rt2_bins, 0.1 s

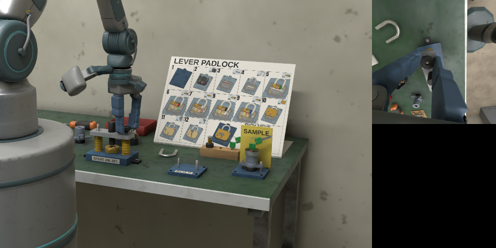R 494 47 102, 0 -1 -100, -95 30 0, 28. Base. Camera -743 -943 518, 82 51 -25, 53 -85 1

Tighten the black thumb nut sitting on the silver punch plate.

0 130 130 128 128 128 83 186 128 128 128
